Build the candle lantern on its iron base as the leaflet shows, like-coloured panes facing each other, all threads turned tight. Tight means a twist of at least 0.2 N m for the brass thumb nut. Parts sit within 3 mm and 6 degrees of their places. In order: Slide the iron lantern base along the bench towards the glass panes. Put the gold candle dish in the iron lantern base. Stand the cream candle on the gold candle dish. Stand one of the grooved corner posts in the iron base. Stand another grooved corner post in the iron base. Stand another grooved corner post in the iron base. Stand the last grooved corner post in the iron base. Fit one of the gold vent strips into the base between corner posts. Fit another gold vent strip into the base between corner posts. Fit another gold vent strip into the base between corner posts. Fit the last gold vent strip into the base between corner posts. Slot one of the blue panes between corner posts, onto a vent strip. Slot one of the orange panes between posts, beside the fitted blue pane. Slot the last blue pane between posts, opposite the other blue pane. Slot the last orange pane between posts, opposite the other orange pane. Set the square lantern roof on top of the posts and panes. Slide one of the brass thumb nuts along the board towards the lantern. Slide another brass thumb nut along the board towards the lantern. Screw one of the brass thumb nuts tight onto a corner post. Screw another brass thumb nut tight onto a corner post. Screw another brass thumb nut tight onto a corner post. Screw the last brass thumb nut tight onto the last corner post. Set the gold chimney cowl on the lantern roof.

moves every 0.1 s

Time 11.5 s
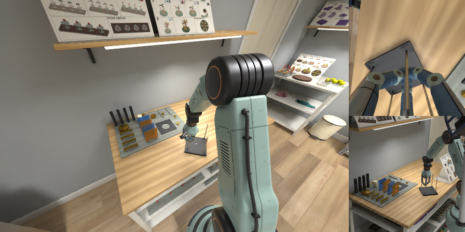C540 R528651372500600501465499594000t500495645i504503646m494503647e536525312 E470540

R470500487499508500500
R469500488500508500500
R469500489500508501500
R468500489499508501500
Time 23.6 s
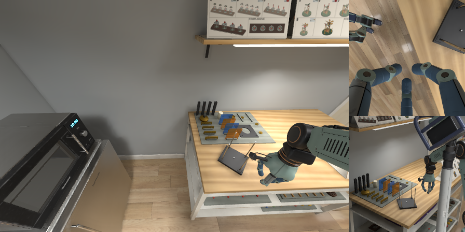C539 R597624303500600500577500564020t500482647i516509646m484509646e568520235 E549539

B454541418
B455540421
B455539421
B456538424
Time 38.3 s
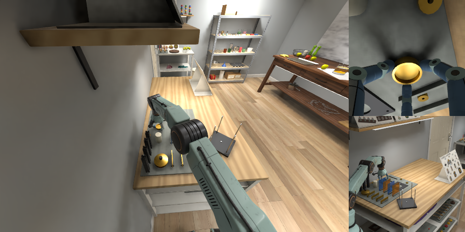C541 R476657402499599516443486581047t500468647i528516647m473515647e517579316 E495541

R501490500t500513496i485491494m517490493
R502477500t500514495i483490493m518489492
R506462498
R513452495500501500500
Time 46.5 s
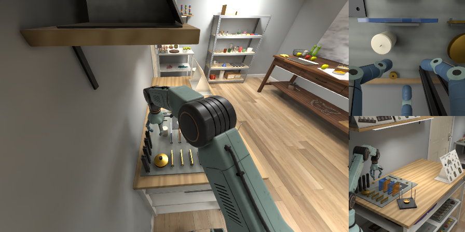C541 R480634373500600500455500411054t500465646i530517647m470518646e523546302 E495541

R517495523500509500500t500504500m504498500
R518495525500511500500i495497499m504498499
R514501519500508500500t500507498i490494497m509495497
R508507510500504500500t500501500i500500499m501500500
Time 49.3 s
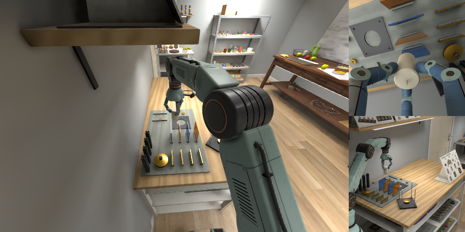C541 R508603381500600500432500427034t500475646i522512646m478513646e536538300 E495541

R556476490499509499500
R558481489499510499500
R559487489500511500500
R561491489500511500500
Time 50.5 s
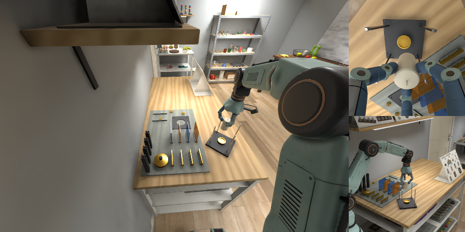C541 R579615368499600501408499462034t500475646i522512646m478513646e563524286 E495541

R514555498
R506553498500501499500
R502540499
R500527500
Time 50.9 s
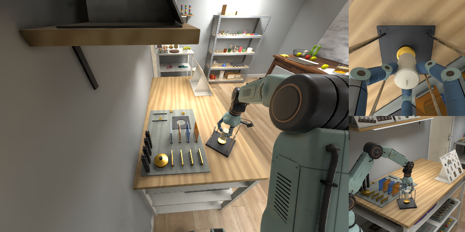C541 R582634367500600500407500463034t500475646i522512646m478513646e566529292 E495541

R500514500
hold
hold
hold
R500504501
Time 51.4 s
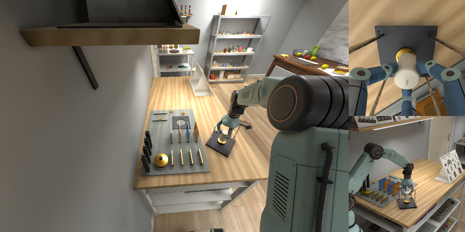C541 R582637367500600501407500463034t500475646i522512646m478513646e566530294 E495541

R500509502499500500500
R500510502m516492492
R500508501
R500507500
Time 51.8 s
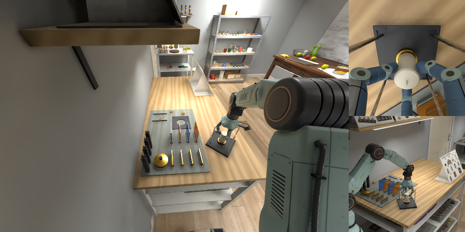C541 R582641368500600500407500463034t500475646i522512646m478513646e566532296 E495541

R500507500
hold
hold
hold
Rt500509496i487493494m512494495
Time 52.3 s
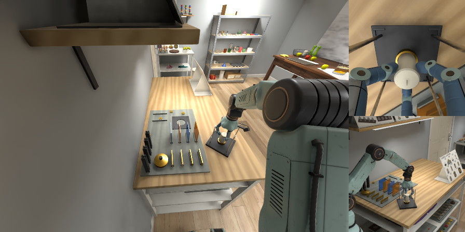C541 R582642368500600500407500463034t500475646i522512646m478513646e566533297 E495541

R500499500t500503499i496498499m504498499
Rt500499500i501500500m499500500
R500497500t500497500i503502500m497501500
R500488500t500495500i504502500m496502500
R500477499t500492500i507504500m493504500
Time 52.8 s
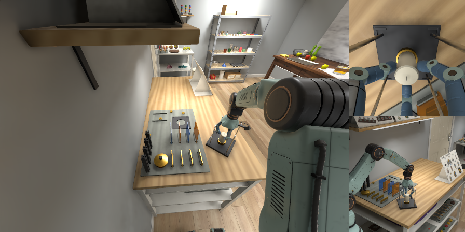C541 R582639368500600500407500463042t500471646i525514647m474515646e566532296 E495541

R498463498t500494500i505503500m495503500
R493453497t500500501i498500499m501500500
R483450493t500507499i491495498m507496499
R472454489t500504500i496498500m503498500
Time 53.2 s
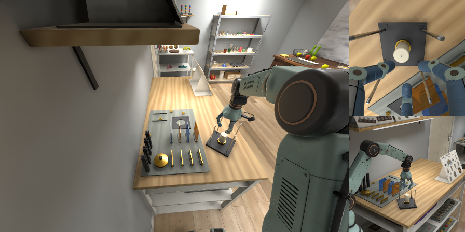C541 R577619366500600500407500463041t500471646i524514646m475515646e563525288 E495541

R460461484
R454470481t500506498i494497498m506496498
R450477480t500499500i501500500m500501500
R448484479499501501500t500504499i494496498m506497498
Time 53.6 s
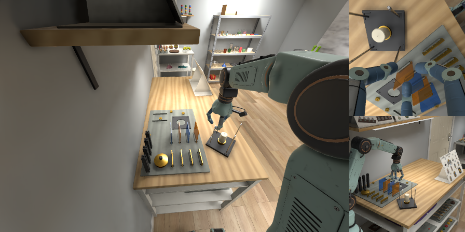C541 R557607358501600500407501463035t500473645i521512645m477513645e557518276 E495541

R445488478t500498501i503502501m498501501
R444492477500501501500t500499501
R444495477
R444497477499501501500
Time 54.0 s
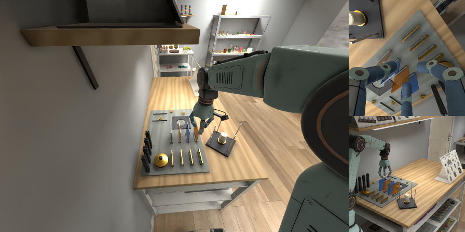C541 R533603348501600501406501465038t500473646i523514646m476513646e552515268 E495541

R445500478499501501500m499501501
R444502478
R444503478500501501500
R445505478
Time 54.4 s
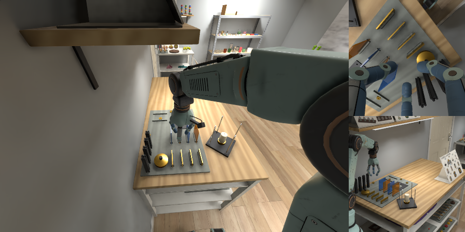C541 R509604338501600500406501466040t500472647i524514646m475514647e548514265 E495541

R445507478
R444509478499501501500
R444511478
R446513479500501501500
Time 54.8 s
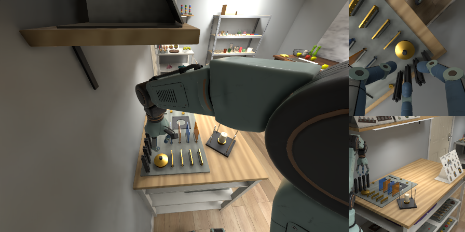C541 R486608328501600500406501467040t500472647i524514646m475514647e541516267 E495541

R450516480
R456518482
R470519488
R484517494
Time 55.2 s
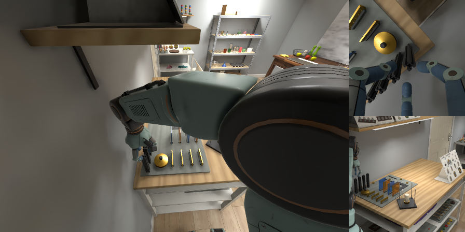C541 R470615322501600500405501468040t500472647i524514646m475514647e532519270 E496541

R493510498
R498504500500501501500
hold
hold
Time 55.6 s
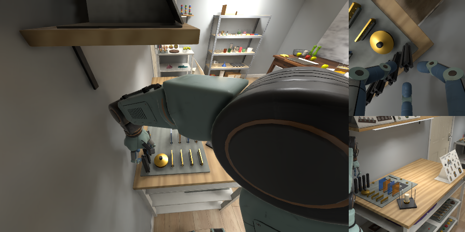C541 R468617322500600500405500468040t500472647i524514646m475514647e530520271 E495541

R500509501499499501500
R500518501t500505500i497498501m505497500
R500524501
R500526501t500505500i496498500m505497500
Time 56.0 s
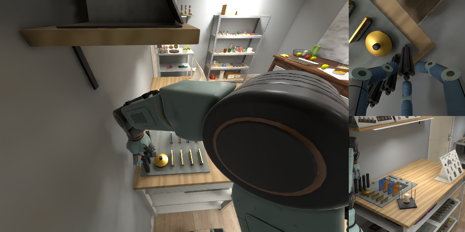C541 R468625322500600499405499468032t500477647i521513647m479512647e528521273 E495541

R500527500t500505500i495497500m505497500
R500527500t500505500i495497500m505497500
R500523500t500505500i496497500m505497500
R500518500t500505500i495497500m505497500
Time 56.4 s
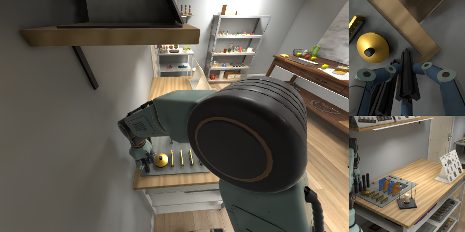C541 R468636322500600499405499468022t500482647i517510647m484510647e525524276 E495541

R500510500t500499500i497498500m501499500
Rt500504498i493496497m508496496
Rt500509495i487493493m514493492
R500499500t500514494i483492490m519491489
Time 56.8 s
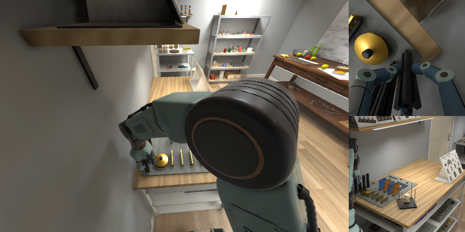C541 R468637322499600499405499468019t500483646i516508647m484508647e524525277 E495541

R500489500t500512494m518491490
R501477500t500507497i488496494m513494494
R507464502500501500500
R516458504500503500500
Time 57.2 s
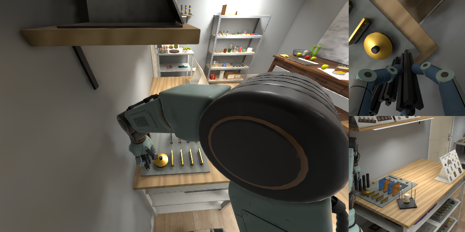C541 R470626323499600500405499469018t500484646i516509647m485508647e528522274 E495541

R532462508500506500500t500507497i486495493m513494493
R546469512500508500500t500508496i484493491m515494492
R554476515499509500500t500509495i483493490m516493491
R555479516499510499500t500510495i482492490m517493491
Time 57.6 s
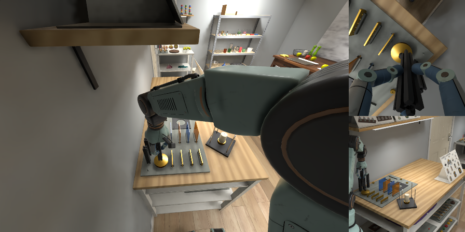C541 R490613328498600499402498480017t500485645i516508646m485507646e540516267 E495541

R556481515500510499500
R556482515500510499500t500509496m517494491
R556484515500510499500
R556484516500511499500
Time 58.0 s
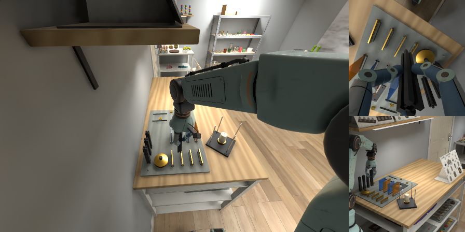C541 R514606334498600499400498495017t500485645i516508646m485507646e549513262 E495541

R557485516500511499500
R558486516500510499500
R558486516500510499500
R556487516500510499500i482493491m518495491
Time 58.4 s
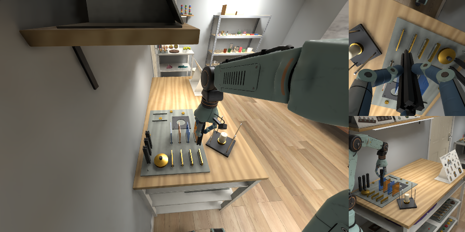C541 R539600341498600499401498511017t500485645i516508646m485507646e554512259 E495541

R557488516500511498500
R558489516500511498500
R558489516500510499500
R558490516500510499500
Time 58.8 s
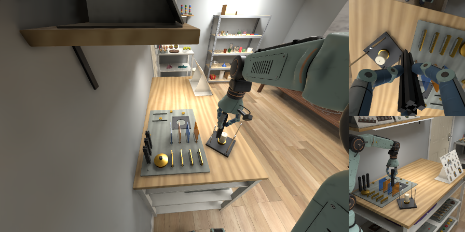C541 R564594348498600499404498526017t500486645i516509646m486508646e557513263 E495541

R554492516500510499500
R549494514500509499500
R537498511500507499500
R525501507500504499500t500508497i481494490m518495491
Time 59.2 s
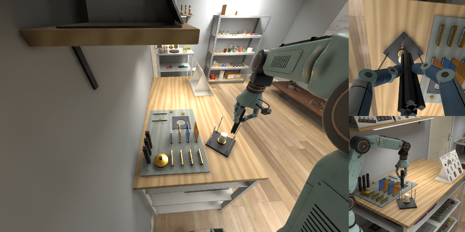C541 R582593353498600499407499538017t500486645i516509646m486508646e561515270 E495541

R513501504500502499500
hold
hold
hold
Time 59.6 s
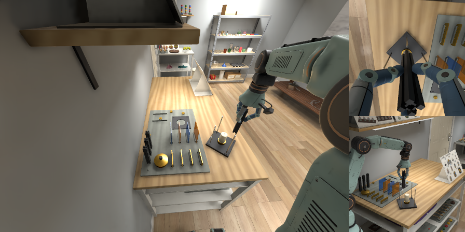C541 R584593354499600499408499539017t500486645i516509646m486508646e563516271 E495541

R500498500
R500497498500501500500
R501499491500508501500
R502501485500514502500
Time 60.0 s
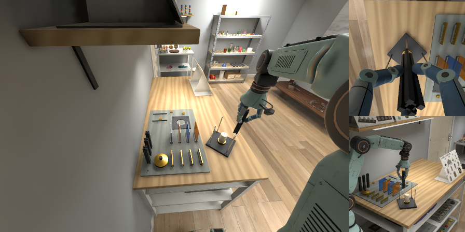C541 R585592351498600499411498546017t500486645i516509646m486508646e562515270 E495541

R501502488500510501500
R501503495500504500500
R500506500t500506497i480494490m519495491
R500508501
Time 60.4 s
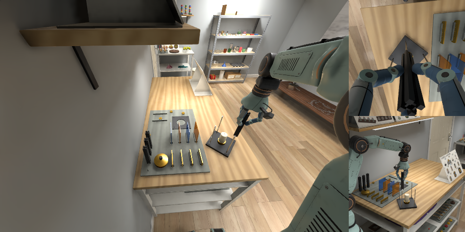C541 R585595349497600500414498552017t500486645i516509646m486508646e562514267 E495541

R500508500
R500507500m519495490
R500507500
R500507500
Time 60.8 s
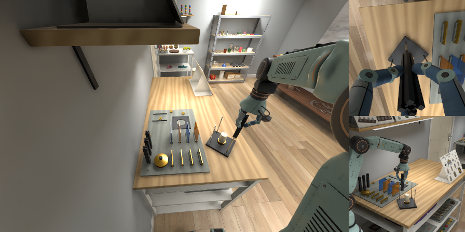C541 R585598349497600500414498552017t500486645i516509646m486508646e562515268 E495541

hold
Ri480494489
hold
hold
R500510500
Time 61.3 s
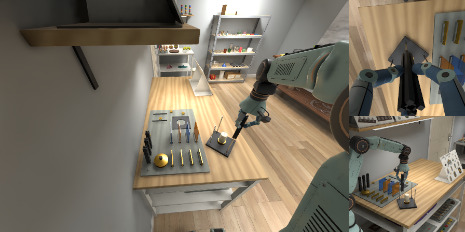C541 R585599349497600500414498552017t500486645i516509646m486508646e562515268 E495541

R500521500t500505497m519496490
R500529500
R500532501
R500534501m519496491
